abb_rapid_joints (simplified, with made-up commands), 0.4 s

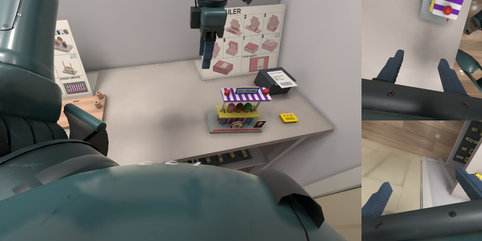R joints 151 70 -117 113 -60 111 -119, 331 -335 1143, 0 0 -100, 30 95 0, 110. L joints 120 39 -106 96 -66 92 -4, 462 179 1060, -1 0 -100, -84 -54 1, 60. Torso joints 357. Base. Head 31 53. Camera 93 38 1277, 52 31 -80, 51 -86 0
T_ROB_R: MoveAbsJ [150.8,70.0,-117.0,112.8,-59.7,110.6,-119.2], v10, fine, tool0;
T_ROB_R: g_MoveTo 110.0;
T_ROB_L: MoveAbsJ [119.6,39.2,-105.9,95.7,-66.5,91.7,-4.1], v10, fine, tool0;
T_ROB_L: g_MoveTo 60.0;
Set_torso [357.5];
Set_base [0.0,0.0,0.0];
Set_head [30.7,52.7];

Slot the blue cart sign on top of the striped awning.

Stop;
